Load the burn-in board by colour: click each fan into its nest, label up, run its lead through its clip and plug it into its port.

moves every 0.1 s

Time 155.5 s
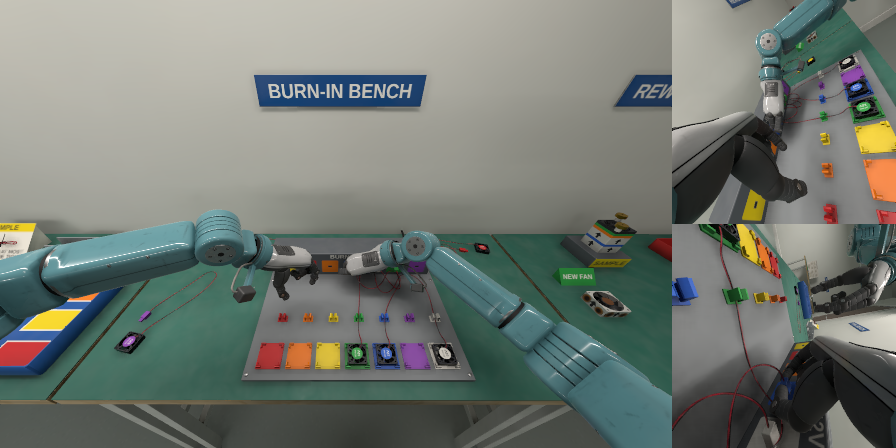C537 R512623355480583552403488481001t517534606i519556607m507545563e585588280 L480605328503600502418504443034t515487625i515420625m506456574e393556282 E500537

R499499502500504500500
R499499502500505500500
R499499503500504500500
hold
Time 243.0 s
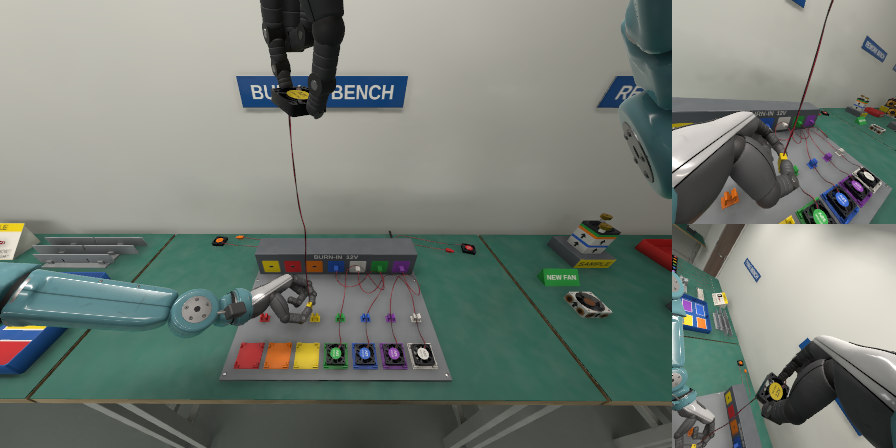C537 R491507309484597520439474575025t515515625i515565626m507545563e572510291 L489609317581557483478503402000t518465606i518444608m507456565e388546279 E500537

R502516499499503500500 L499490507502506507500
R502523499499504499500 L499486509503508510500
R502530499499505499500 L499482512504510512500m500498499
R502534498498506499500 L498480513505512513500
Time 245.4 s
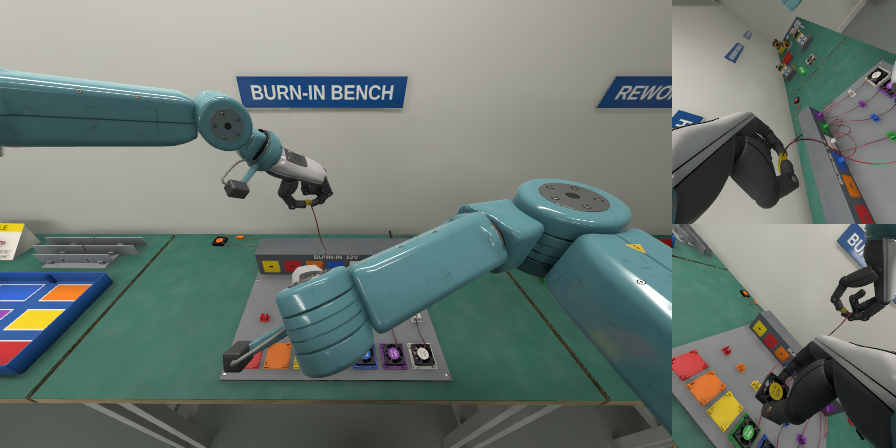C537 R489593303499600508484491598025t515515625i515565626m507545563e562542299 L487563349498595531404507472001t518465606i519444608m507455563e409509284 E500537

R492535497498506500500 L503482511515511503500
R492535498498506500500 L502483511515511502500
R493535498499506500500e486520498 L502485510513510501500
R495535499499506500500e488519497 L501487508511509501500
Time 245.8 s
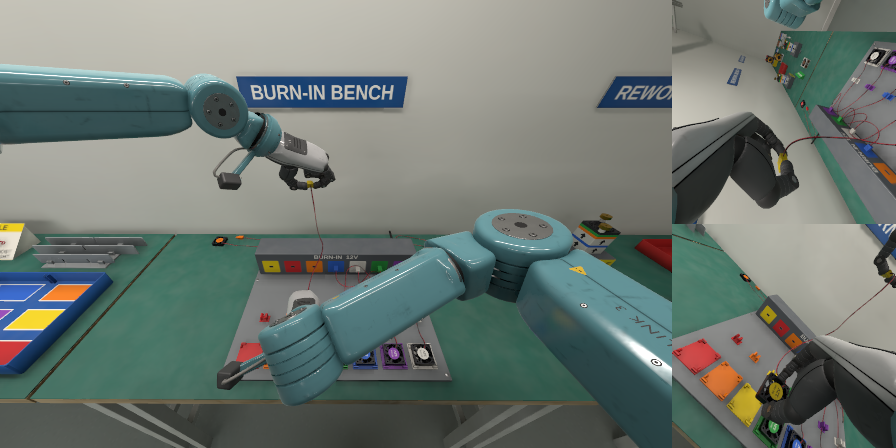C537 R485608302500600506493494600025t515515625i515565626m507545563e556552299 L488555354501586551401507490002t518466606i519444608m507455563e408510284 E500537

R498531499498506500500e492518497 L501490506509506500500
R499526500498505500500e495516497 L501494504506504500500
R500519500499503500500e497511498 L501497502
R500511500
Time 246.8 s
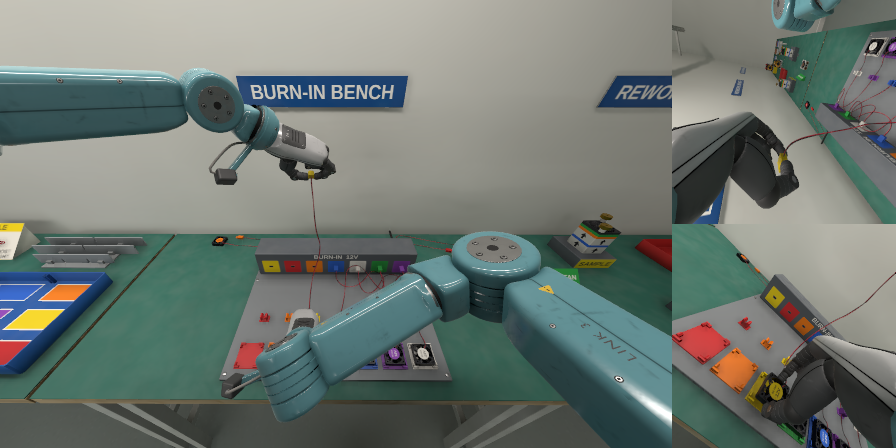C537 R485621302500600504501496600025t515515625i515565626m507545563e553559297 L489552356505581558400508497002t518466606i519444608m507455563e407511284 E500537

R501504502
R501506503
R501508504
R501509503
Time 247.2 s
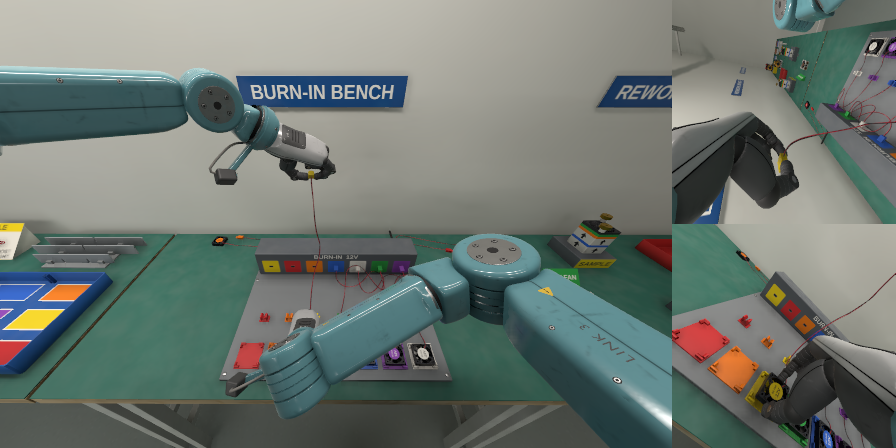C537 R485623303500600504501496600025t515515625i515565626m507545563e553560297 L489552356505581558400508497002t518466606i519444608m507455563e407511284 E500537

R501508501
R500506501
Rt500509499i501492498
R500502500t500503500i500497500
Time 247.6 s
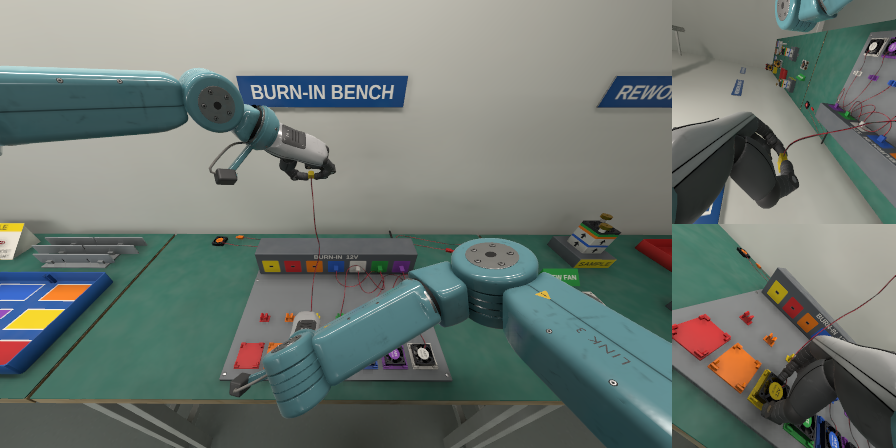C537 R485626303500600504501496600025t516515625i515565626m507545563e553562297 L489552356505581558400508497002t518466606i519444608m507455563e407511284 E500537

Rt500499500i500501500
Rt500499500i500501500
Rt500498500i500502500
Rt500498500i500502500
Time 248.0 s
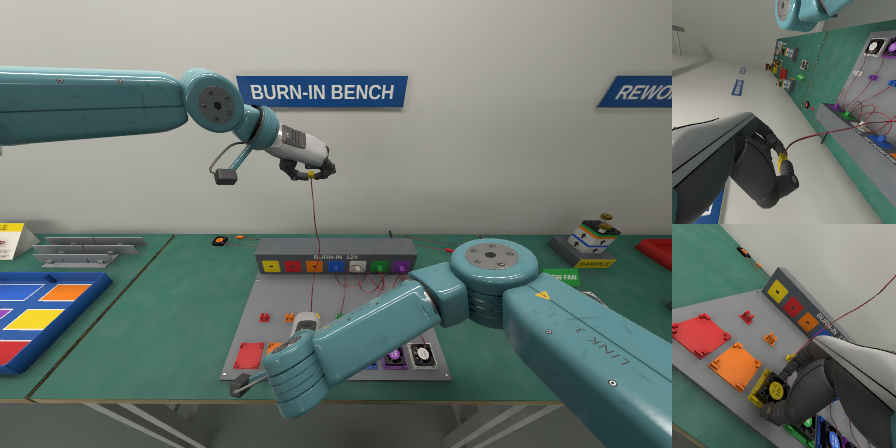C537 R485626303500600504501496600029t516513625i515567626m507545563e553562297 L489552356505581558400508497002t518466606i519444608m507455563e407511284 E500537

Rt500495500i500507500m500499502
Rt500497500i500511500m500499505
Rt500500499m500498507
Rt500504499i500504499m499499507
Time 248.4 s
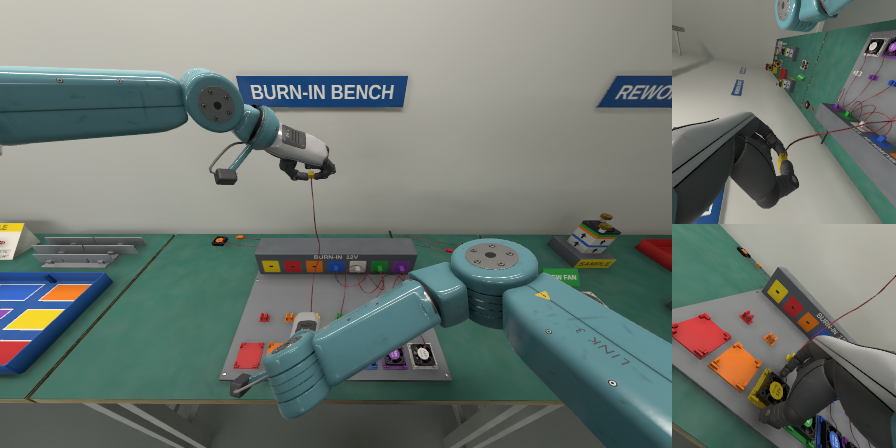C537 R485626303500600504501496600036t516510625i515577626m507544568e553562297 L489552356505581558400508497002t518466606i519444608m507455563e407511284 E500537

Rt500505500m499500506
R500496498t500504500
R500493497
R500491496
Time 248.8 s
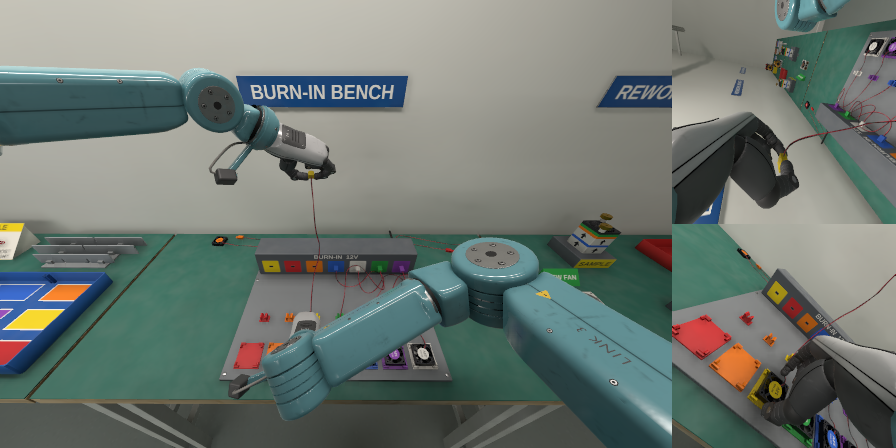C537 R485624303500600504501496600031t516515624i515578625m506544574e553561297 L489552356505581558400508497002t518466606i519444608m507455563e407511284 E500537

R500492497t499501500
R499495498
hold
hold
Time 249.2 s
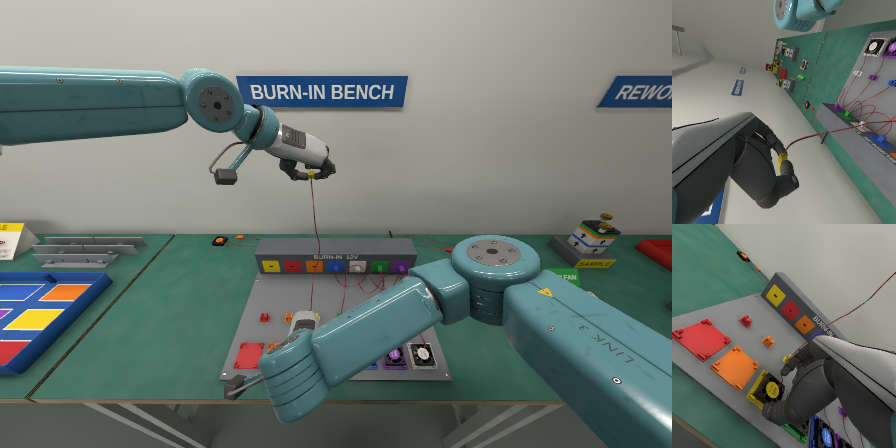C537 R485622302500600504501496600030t515515624i515578625m506544574e553561297 L489552356505581558400508497002t518466606i519444608m507455563e407511284 E500537

Rt500503500i500498500
Rt500508500i500492500
Rt500512500i500489500
Rt500511500i500489500
Rt500500499i500499500
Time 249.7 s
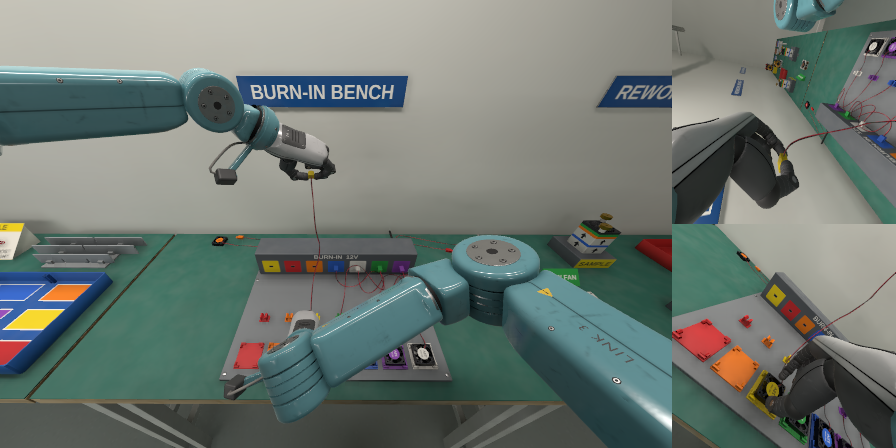C537 R485622302500600504501496600015t515526624i515568625m506544574e553561297 L489552356505581558400508497002t518466606i519444608m507455563e407511284 E500537

Rt500504499i500495499m500500499
Rt500503500i500496500m500500501
Rt500502501i500497501
Rt500502501i500498501m500500501
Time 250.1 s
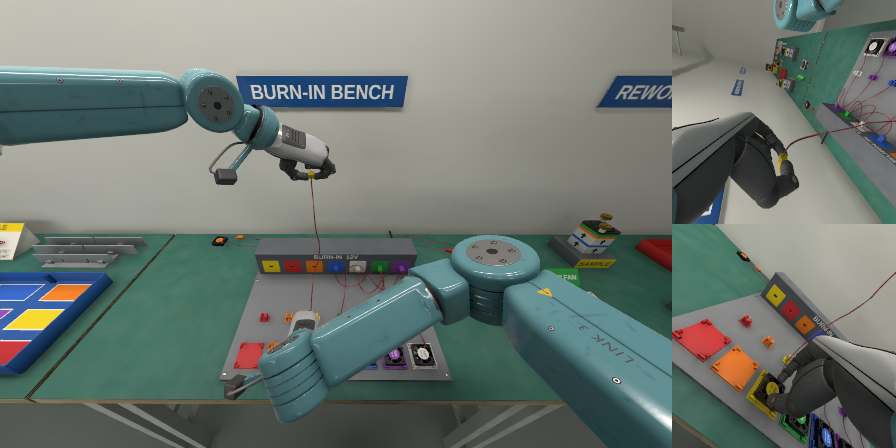C537 R485622302500600504501496600010t515529624i515564625m506543574e553561297 L489552356505581558400508497002t518466606i519444608m507455563e407511284 E500537

Rt500502499i500498499
Rt501508498i501492498m500500498
R500504500t500502500i500499500m500501500
R500507500m500500501
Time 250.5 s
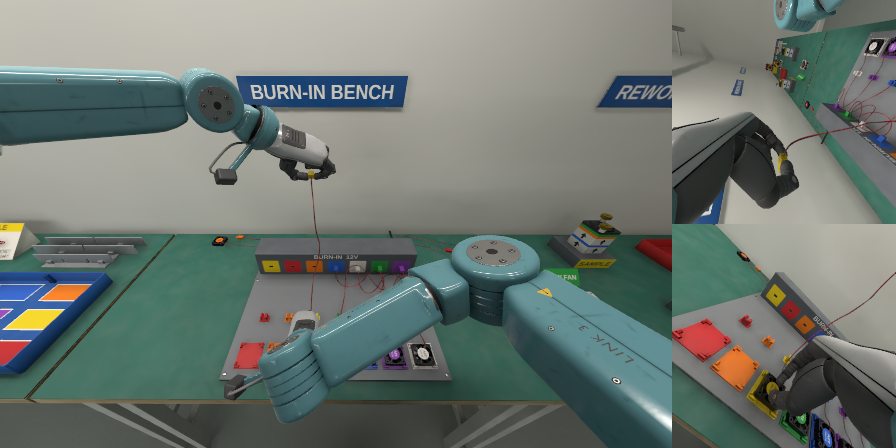C537 R485623302500600504501496600003t516534623i516559625m506544573e553561297 L489552356505581558400508497002t518466606i519444608m507455563e407511284 E500537

R500510500i499503501m500500501
R501513500t500498501e499504499
R501517500t500497501i499503501e499505499
R501520500
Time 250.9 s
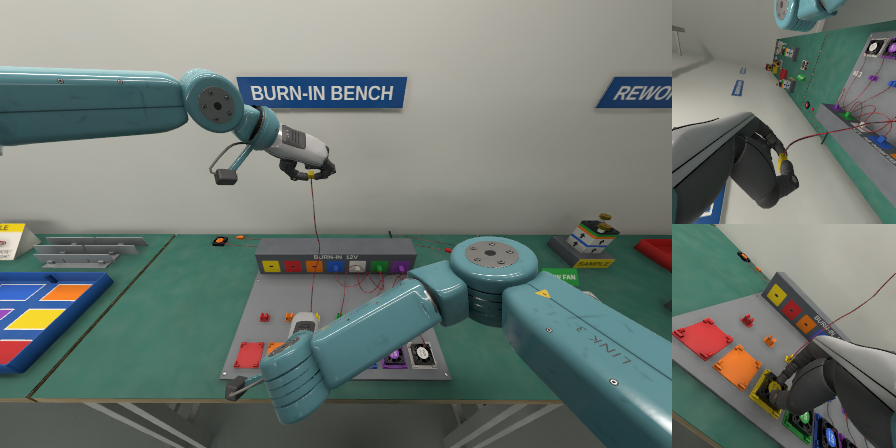C537 R484624302499600504501496600004t514534624i515561625m506544574e553561298 L489552356504581559400508497002t518466606i519444608m507455563e407511285 E500537

R502520501t501496501
R500501502500500500500
Rt502496502
Rt501496502
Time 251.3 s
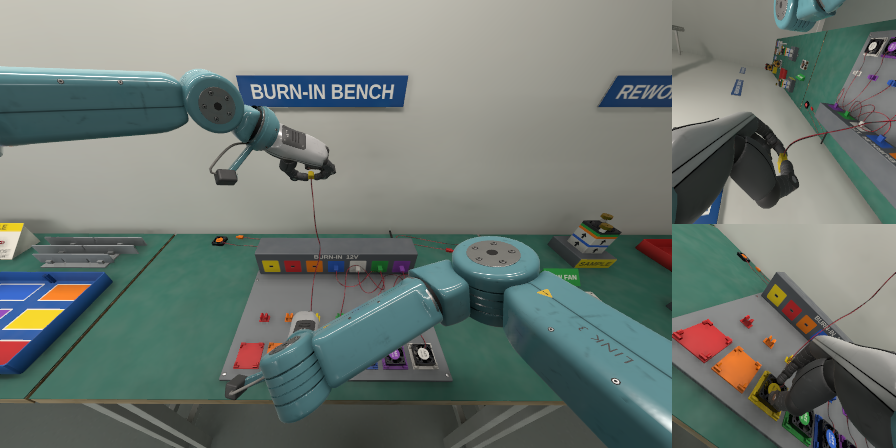C537 R485623302499600504501496600008t515531624i515563626m506544574e553561297 L489552356505581558400508497002t518466606i519444608m507455563e407511284 E500537

Rt501500501i500500499
Ri500499499
hold
Rt500498500
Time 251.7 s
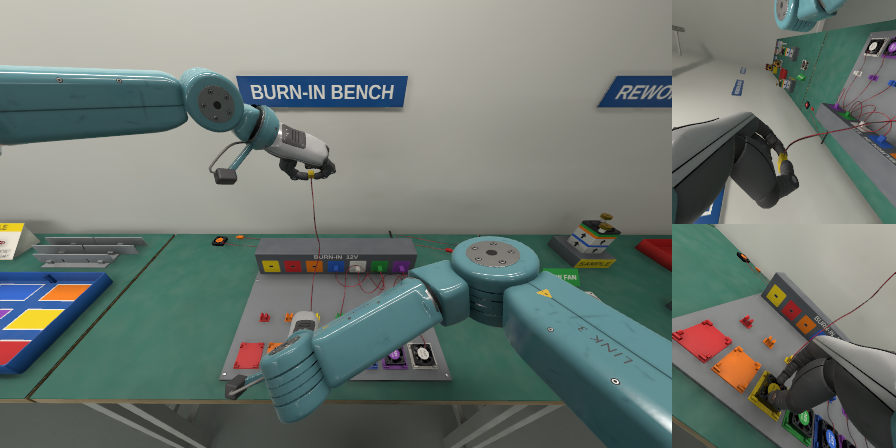C537 R485623302499600504501496600006t515532625i515562625m506544575e553561297 L489552356505581558400508497002t518466606i519444608m507455563e407511284 E500537

R500498499t501494499i500504500
R500490499500500499500t501493499
R504479501500498499500t500505500i500497501
R511473505500496499500t499505500i500497500e515479505
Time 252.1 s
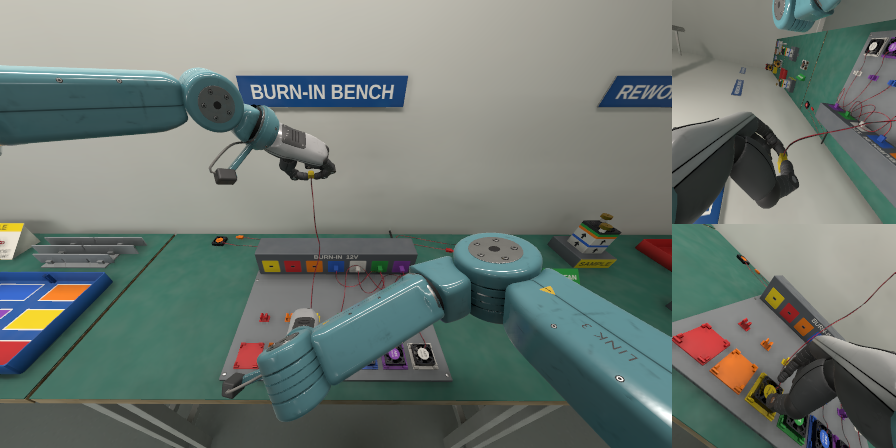C537 R485619302500600504500496600011t516528624i515564626m506544575e554559297 L489552356505581558400508497002t518466606i519444608m507455563e407511284 E500537

R522477512500492499500t499505500i500495500
R535486519499487499500t500505500i501494500
R538493521499483500500
R530496519500481500500t500504500i501494500
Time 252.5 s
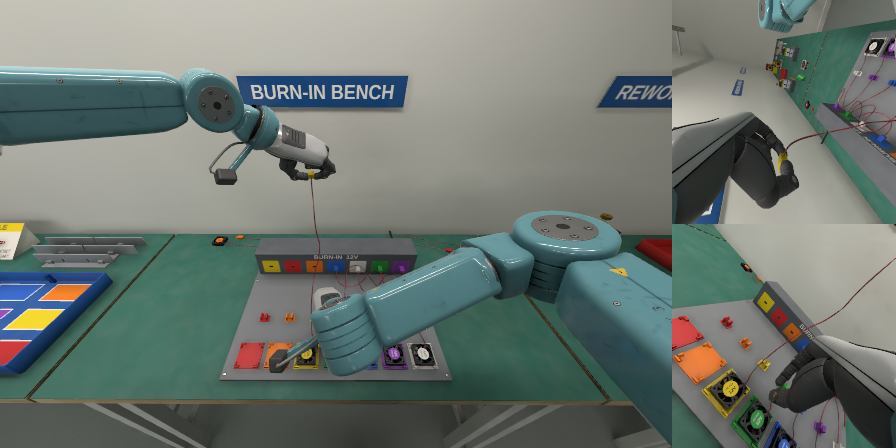C537 R498612309500600503482497598000t515535624i516557626m506544574e573551298 L489552356505581558400508497002t518466606i519444608m507455563e407511284 E500537

R519498515500481500500t500505500i501494500e540486492
R513499512500481500500i500495499
R511500511500481500500t500505500
R510499510500481500500t500502499i500497499
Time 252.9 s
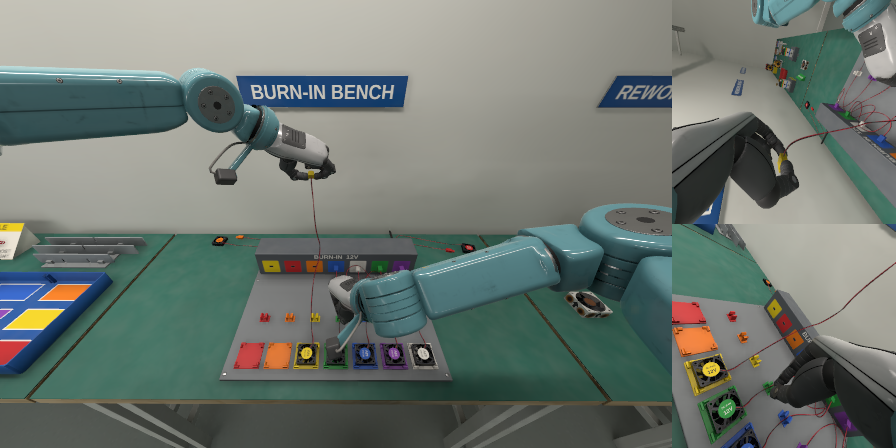C537 R504611314499600503455496589000t515539625i517552626m506544574e588546294 L489552356505581558400508497002t518466606i519444608m507455563e407511284 E500537

R510499510500481500500t500504498i501495498m500500498
R510499511500481500500t500504498m500500497
R510500511499480500500i501495499m500500497e516487492 Lt501494498i502510493
R511500510499480500500m500500497e512484493
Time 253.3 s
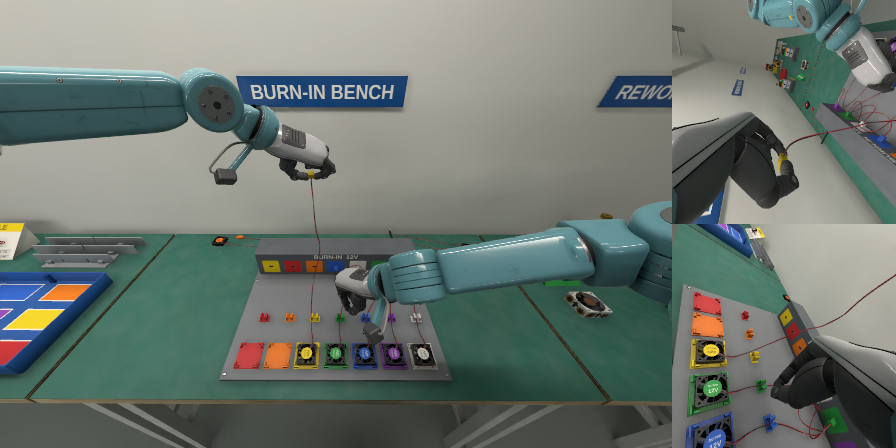C537 R509611319498600502431497573000t515540624i517551625m506544572e596542290 L489552356505581558400508497002t518466606i519444608m507455563e407511284 E500537

R510499510500481500500m500500497
R510499510500481500500
R510499510500480500500
R510499511500480500500t500504499m500500499
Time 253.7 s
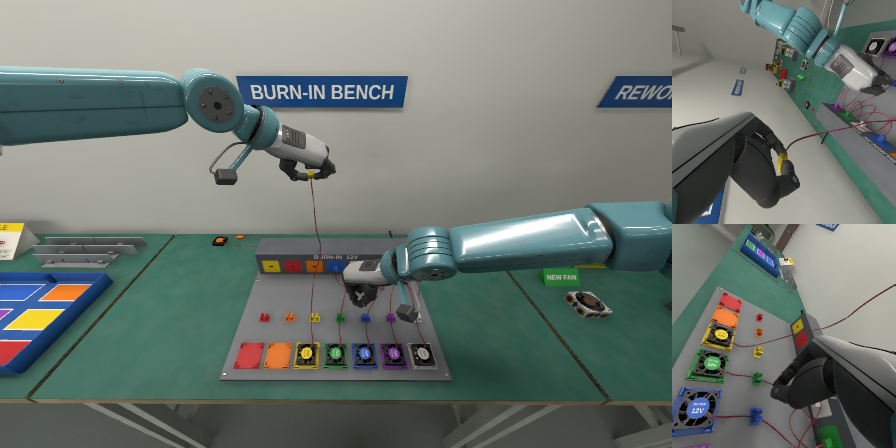C537 R513611323498600502414497550000t515539624i517550625m506544569e599536289 L489552356505581558400508497002t518466606i519444607m507455563e407511284 E500537

R509499510500483500500i500497499
R506499507500487500500
R504500504500491500500
Ri501497499
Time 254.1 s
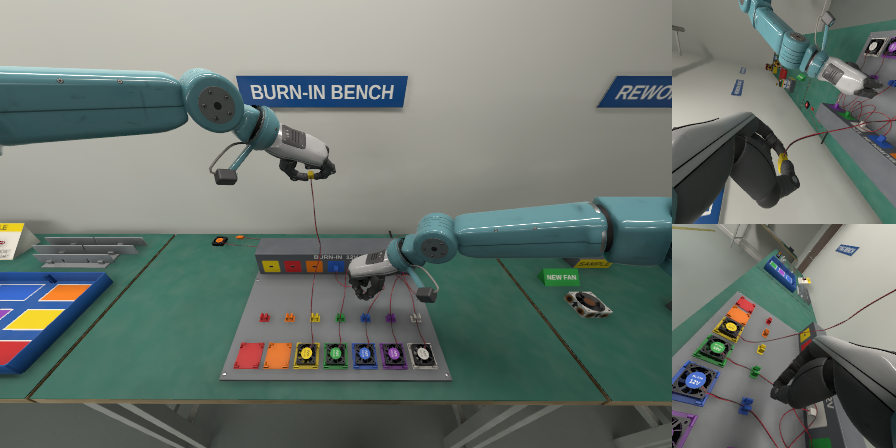C537 R516610326497600501405497532000t515539624i517550625m506544568e599536288 L489552356505581558400508497002t518466606i519444607m507455563e407511284 E500537

hold
Ri501498499
Rt500504499i500499500m500500501
Rt500503499i500501500m500500502
Rm500500503
Rt500504499i500500499m500500502
hold
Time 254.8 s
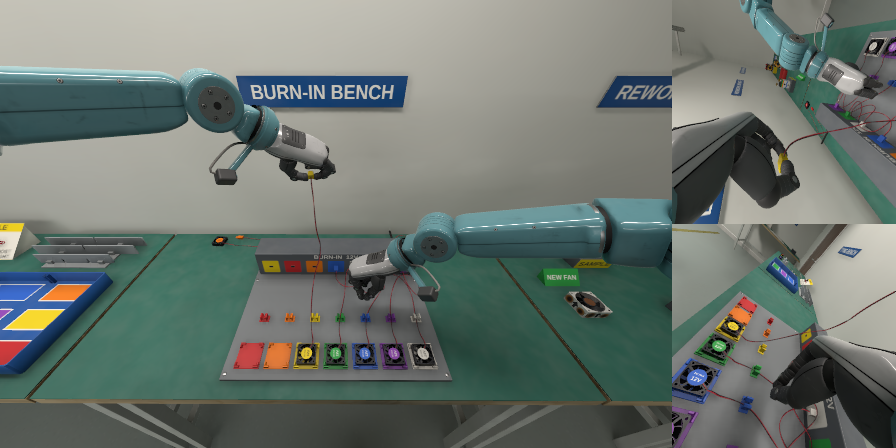C537 R516610326497600501405497532000t515538625i518549625m506544572e600537288 L489552356505581558400508497002t518466606i519444607m507455563e407511284 E500537

Rt500504499i500501500
Rt500503499m500500501
Ri500502500
hold
Rt500504499
R495501498500499500500i500501500
R487502495501499501500
R475504491503498501500i500502500
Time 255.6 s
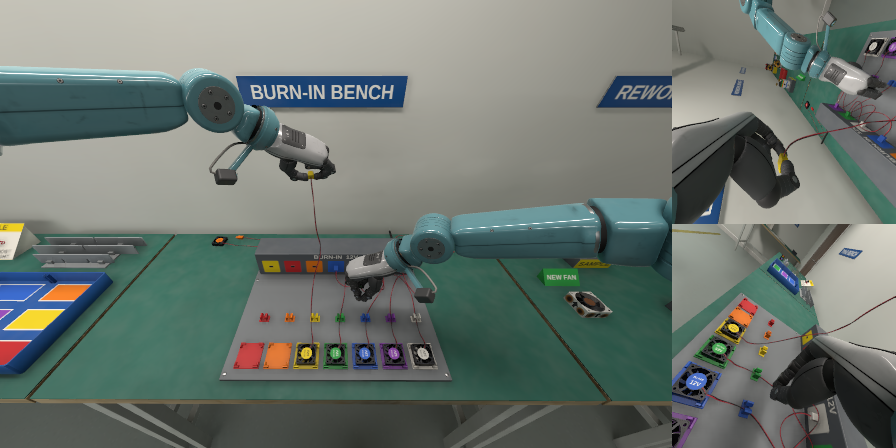C537 R514611325497600502405496531000t515538625i518549625m506544572e598537289 L489552356505581558400508497002t518466606i519444607m507455563e407511284 E500537

R465506487505497501500e475493512 L500500500501501500500
R459508485505497502500e469497514
R457508484505497502500e470508513 L499501500501501500500
R460508487504497502500t500503498e473516511 L500500500501501500500
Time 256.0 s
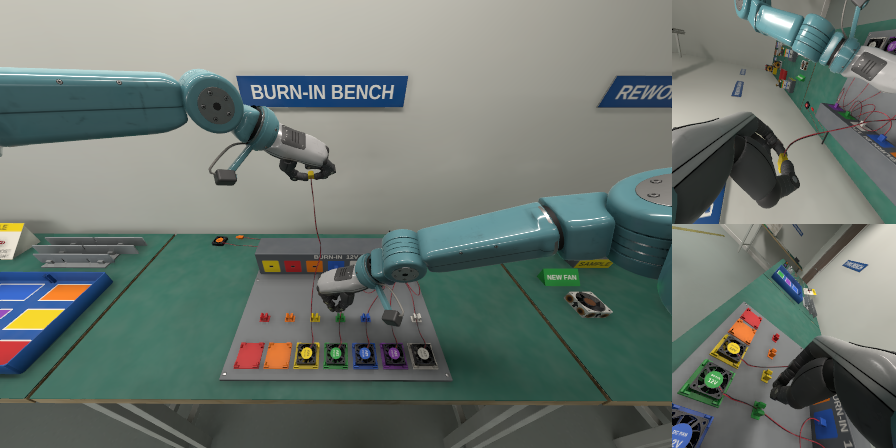C537 R497614320495600508404493526000t515538625i518549625m506544572e586536295 L489552356505580559400508498002t518466606i519444607m507455563e407512284 E500537

R465508492504497502500e477518508 L500500500501501500500
R476509501e481514506 L500500500501501500500
R487509510502499501500t500505499i500500499m500500499e486508504
R495509515m500500498e491503502 L500501500501500500500
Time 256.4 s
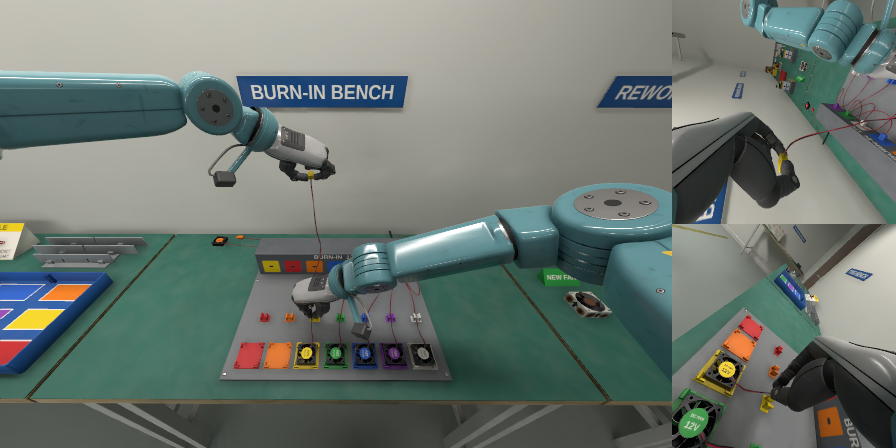C537 R486618320493599512403490523000t515538624i518549625m506544572e578542297 L489552356506580560400508500002t518466606i519444607m507455563e406512284 E500537

R499508515m500500497e493500501 L500501500502500500500
R502507513i500501500 L500503500
R504506512t501507498i501497499 L500507501
R505506511t501512496i501492496m500500498 L500510502500501500500
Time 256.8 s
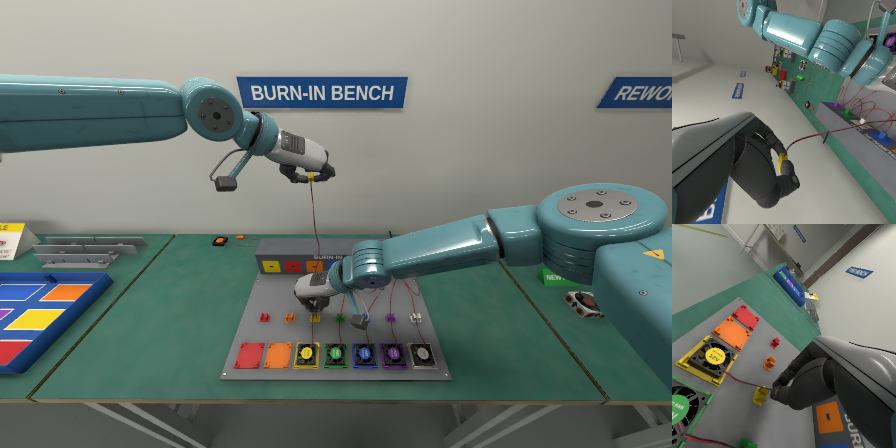C537 R487621326492599513403490523000t515538624i518549625m506544569e575542298 L489554357506579562400508500002t518466606i519444607m507455563e406513284 E500537

R504508508t501513496i501491496m500500497 L500511502
R502510505 L500514503
R501511502m500500497 L500520505
R501509501t503514496 L501528507
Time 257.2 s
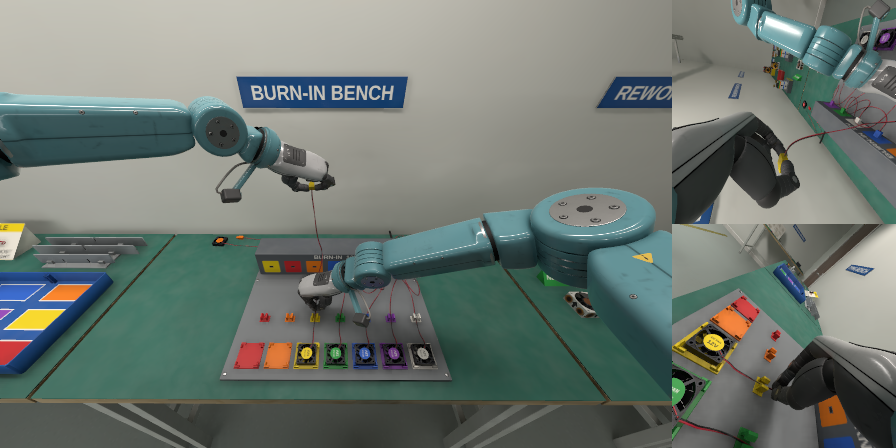C537 R488625328492599513403490523000t513538624i518546624m506544566e574544298 L489560358506579562400508501002t518466606i519444607m507455563e406516286 E500537

R500506500i501492497m500501498 L500536508e504514508
R500502500m500501498 L499542508e505516509
R500497500t503514496 L499546508e506520510
R501487500i500490496 L493545504500501499500e497525506
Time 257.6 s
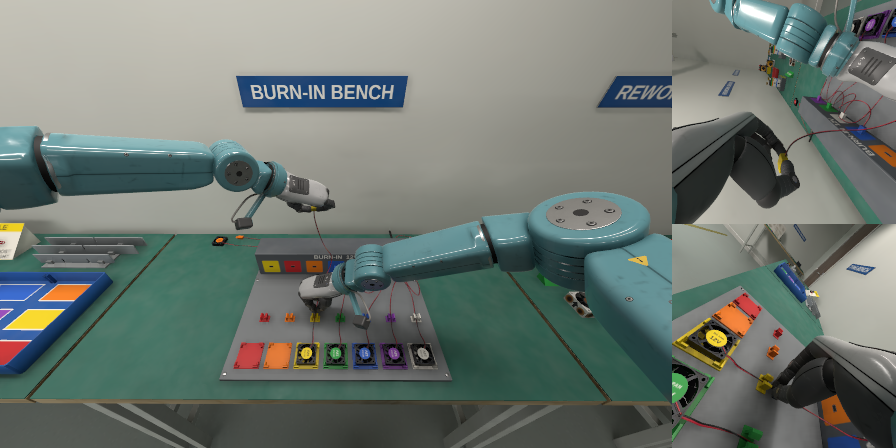C537 R488626328492599513403490523000t513540624i519548625m506545563e574545298 L488577361506579561400508501002t518466606i519444607m507455563e408523290 E500537

R502476500499501500500 L483538498499504499500e485530500
R511472500499504500500t503509497i501494498m500500501 L472529492498506499500t499494498
R526476500498508499500t502494500i499511502m500499505e524479493 L465525488498507499500
R541480501496511499500t502479500i498528502m500500506 L463521486498508499500
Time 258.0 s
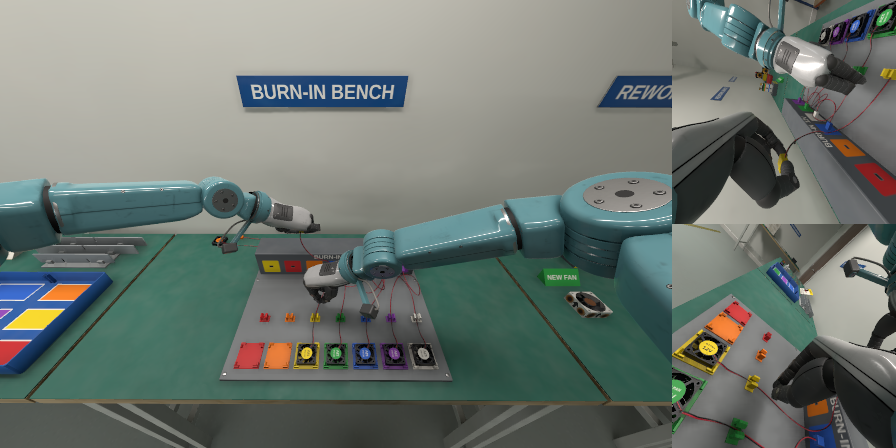C537 R493616328493599512405490529000t513539624i517550625m506544565e581537296 L478591359512580559401509508002t518466607i519444607m507455563e398537287 E500537

R550483500495514499500t502475500i498533501m500499508 L463521485498509499500
R555486500494515499500i499522498m500500507 L463522485498509499500
R555486501494515499500m500499504e541487477 L462522486498508500500
R548488500495513499500m500500502e533487478 L467524488498507500500
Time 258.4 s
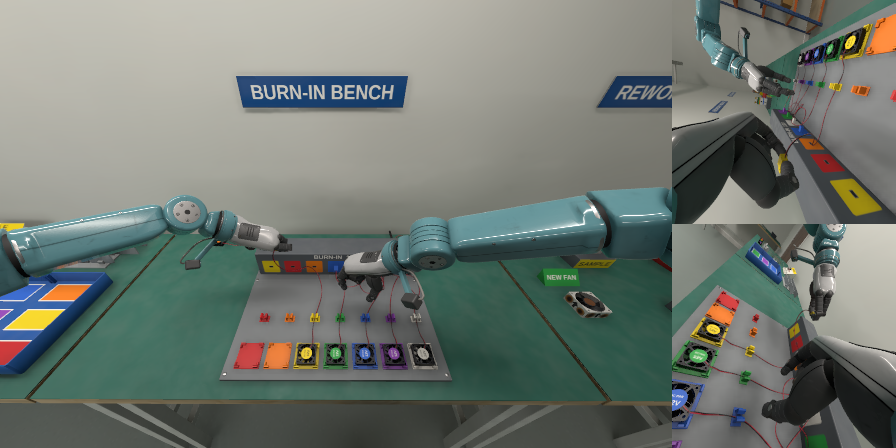C537 R516609328496600505413494549032t515515625i515580626m506544573e599532288 L462600352520581555403511520002t518466607i519444607m507455563e387549278 E500537

R536491500497510499500 L474527491498506500500
R521495500498506499500t500499500 L484531496498505500500
R509498500 L494536500499503500500e506519503
R502500501499501500500 L500536503499502500500e509517505
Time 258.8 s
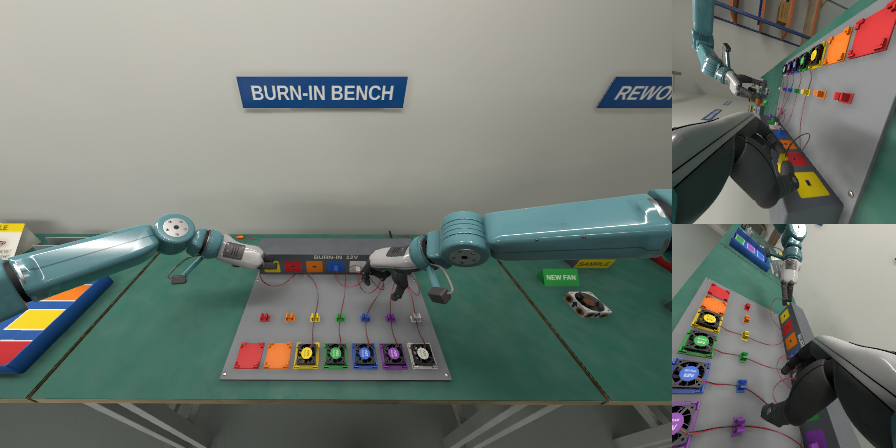C537 R526606328497600502418497557034t515513624i515580625m506544574e606530283 L455613350525582551404512527002t517466607i519444607m507455563e386557276 E500537

L500531505e510516506
R499500500 L500522505e509512505
L500514505e507508504
L500507504e504504502
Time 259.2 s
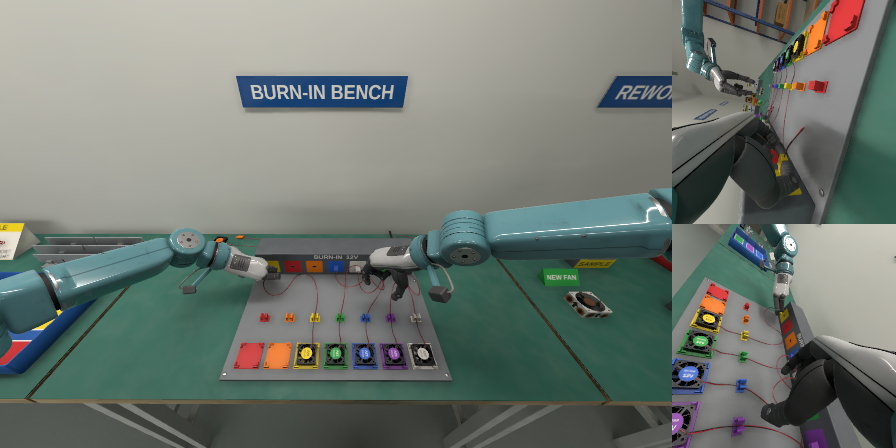C537 R526606328497600502419497558034t515513624i515580625m506544574e606530283 L455624352525583550405512527002t517466607i519444607m507455563e390563278 E500537

Le502502501
L500501500
hold
hold
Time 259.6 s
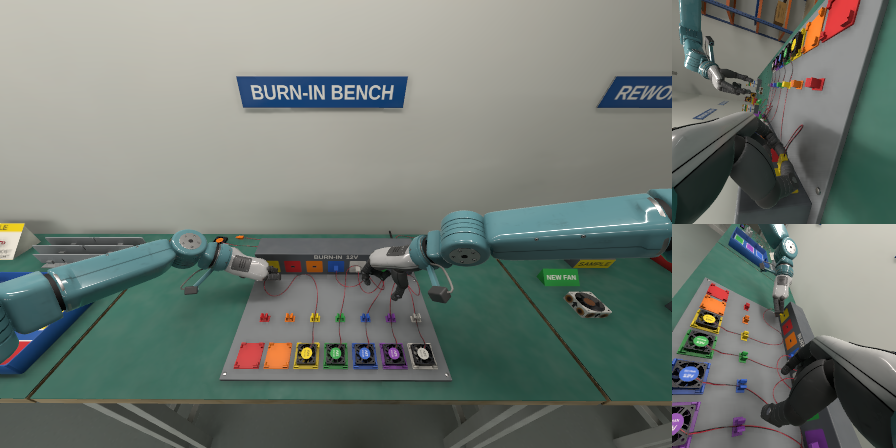C537 R526606328497600502418497558034t515513624i515580625m506544574e606530283 L455625352525583550405512527002t517466607i519444607m507455563e391563278 E500537

hold
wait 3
L500500501501499499500
L500499501502498499500
L500499501502498499500
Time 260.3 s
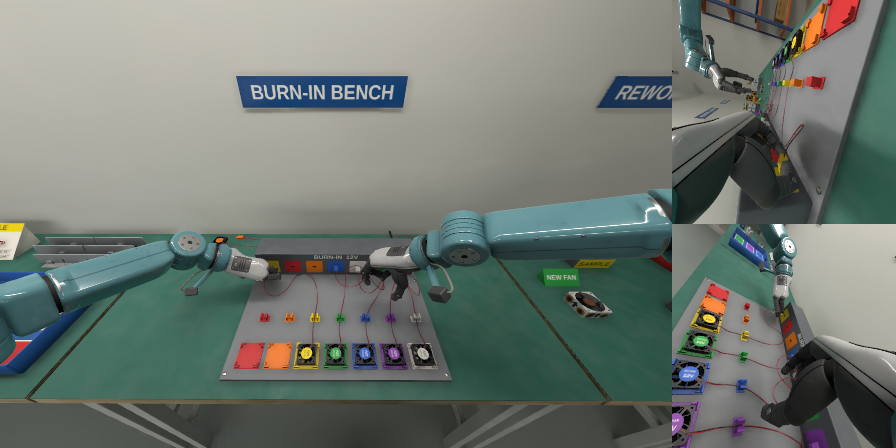C537 R526606328497600502418497558034t515513624i515580625m506544574e606530283 L455624352525582552404512526002t517466607i519444607m507455563e390564277 E500537

L500499502502498500500
L500500502502497500500
hold
L500500501501499499500
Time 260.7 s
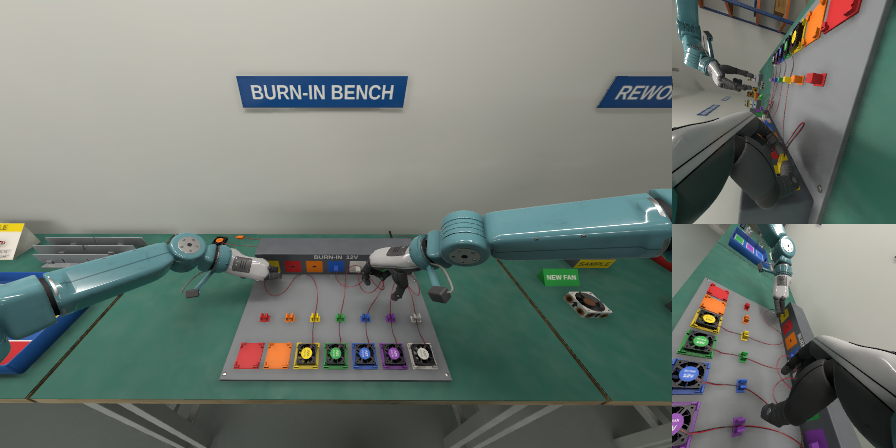C537 R526606328497600502418497558034t515513624i515580625m506544574e606530283 L455624353523580555404512523002t517466607i519444607m507455563e389564277 E500537

hold
hold
Lt500493497i502509494
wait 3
L500500502
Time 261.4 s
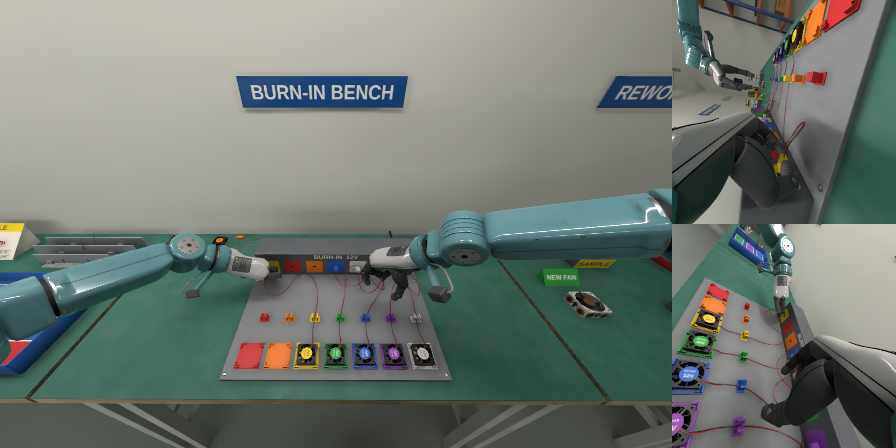C537 R526606328497600502418497558034t515513624i515580625m506544574e606530283 L455624354524580555404513523002t517466606i519444607m507455563e389564276 E500537

L500500503
L500500504
L500500503
L500500503
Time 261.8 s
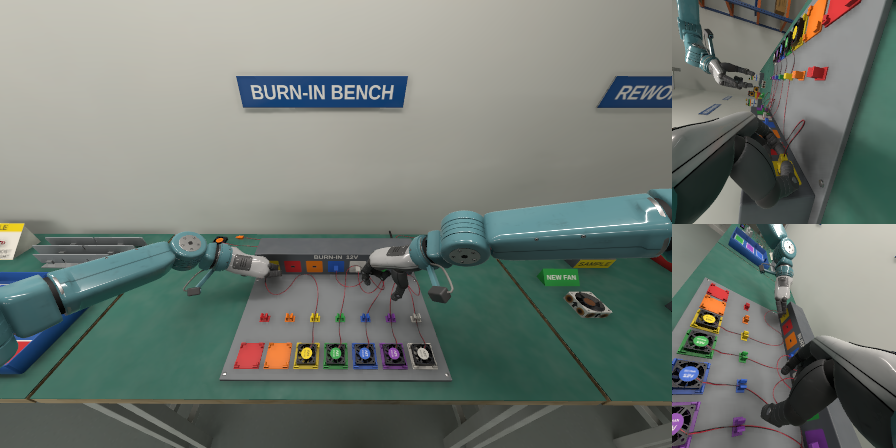C537 R526606328497600502418497558034t515513624i515580625m506544574e606530283 L455624355524580555404513523002t517466606i519444607m507455563e390564277 E500537

hold
L499500501
L498500501
hold
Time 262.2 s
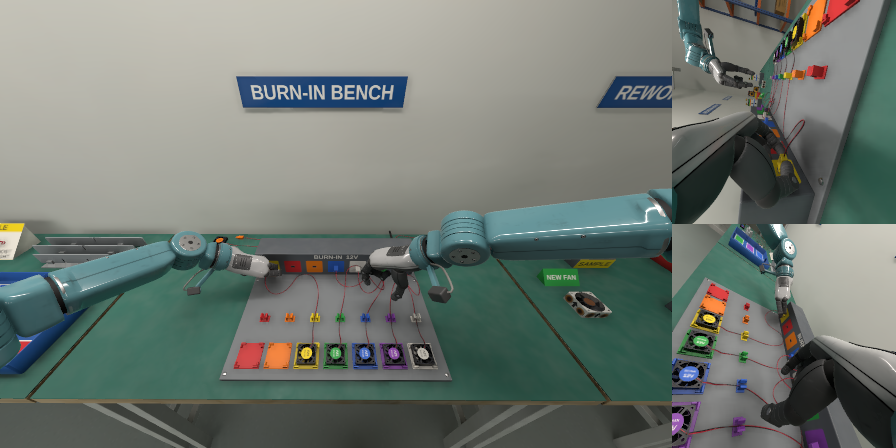C537 R526606328497600502418497558034t515513624i515580625m506544574e606530283 L455624355524580555404513523002t517466606i519444607m507455563e391565277 E500537

L499500502500499500500
L499500502500498500500
L500500502500496500500
L500499502500495500500
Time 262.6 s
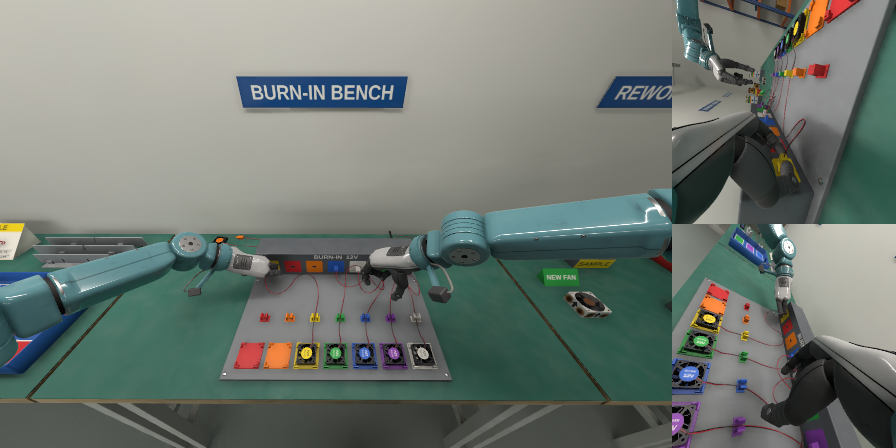C537 R526606328497600502418497558034t515513624i515580625m506544574e606530283 L455624356522580556403513519002t517466606i519444607m507455563e390564277 E500537

L500499503500496500500
L500499503500496500500
L500499503
hold
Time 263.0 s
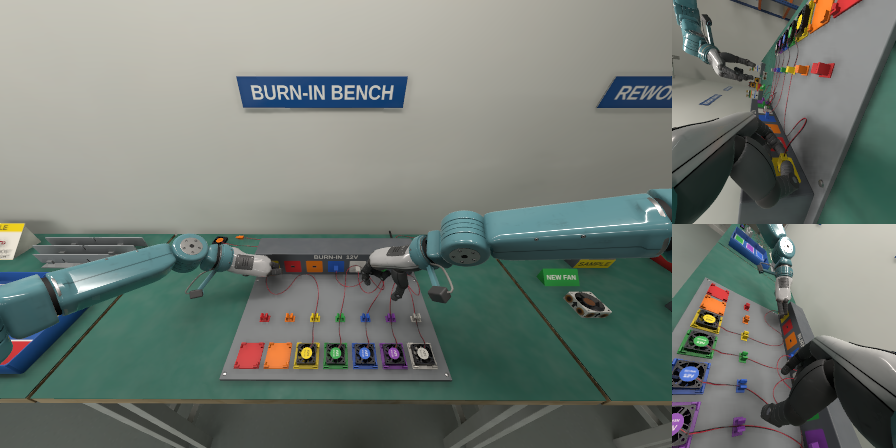C537 R526606328497600502418497558034t515513624i515580625m506544574e606530283 L455624356519580556402513515002t518466606i519444607m507455563e390564277 E500537

hold
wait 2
L499500503500501500500t501487494i503513491m500501501
L499500503500502500500t502480489i504519486
L499499504501503500500t503480488i505520485
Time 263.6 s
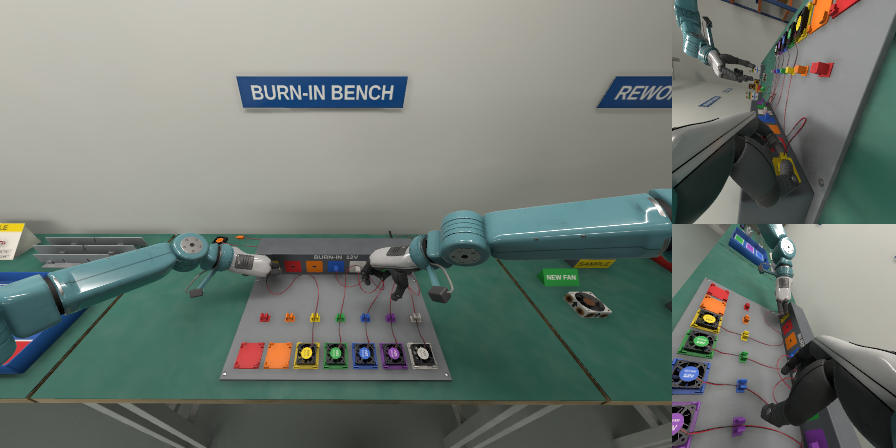C537 R526606328497600502418497558034t515513624i515580625m506544574e606530283 L455624356520580556402513517000t518464605i519444607m507455563e390564277 E500537

L499499505501504500500t502480489
L498499506500504498500t502481490i505521484m500499499
L498499506500504497500t501482491
L498499507501504501500
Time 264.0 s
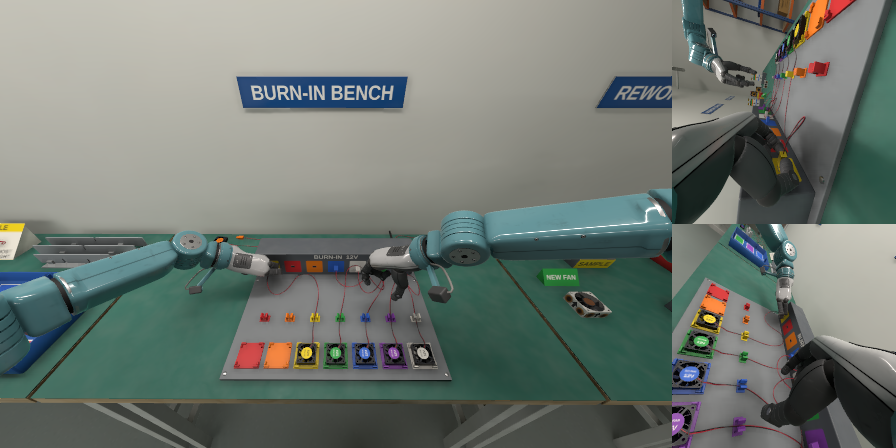C537 R526606328497600502418497558034t515513624i515580625m506544574e606530283 L455624357526580554404515524000t519463604i519443608m507455563e392566278 E500537

L498498508501504506500e506490510
L498498508500504504500
L497498509500503499500
L497498510501503497500
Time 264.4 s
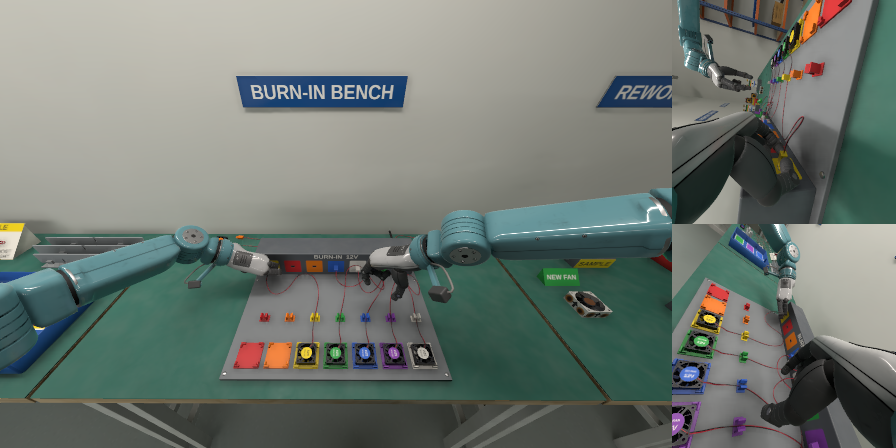C537 R526606328497600502418497558034t515513624i515580625m506544574e606530283 L455624357527581553405512530000t520463604i519443608m507455563e393564280 E500537

L498498511501503499500
L498498512501502500500t501482490i505521486
L498498512500502500500
L498499512500502500500
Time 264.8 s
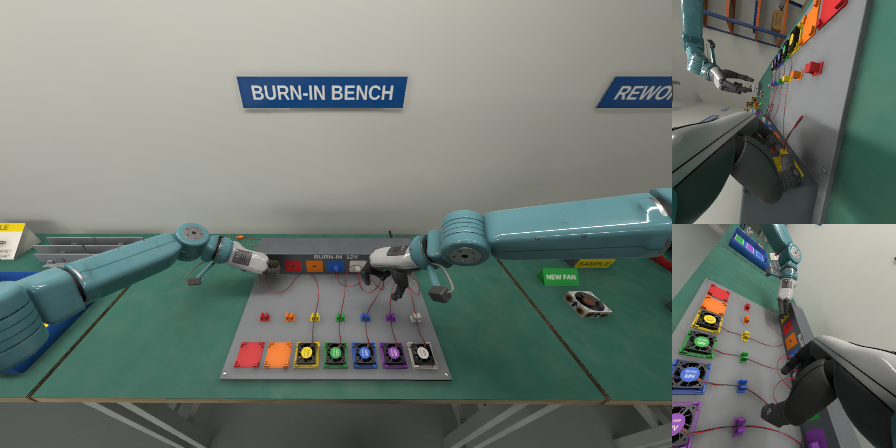C537 R526606328497600502419497558034t515513624i515580625m506544574e606530283 L455624358529581552407512533000t523461603i518443609m507455563e395565282 E500537

L498499511
hold
hold
L499500507501497500500
